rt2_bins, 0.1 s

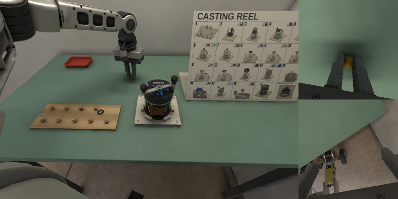R 400 -357 1075, 0 0 -100, 0 -100 0, 110. L 537 286 874, 0 0 -100, -10 100 0, 16. Base. Head 22 45. Camera 116 30 1203, 65 26 -71, 37 -93 0

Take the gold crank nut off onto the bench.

0 128 128 128 128 128 128 0 129 128 125 128 128 128 255 128 128 128 128 128
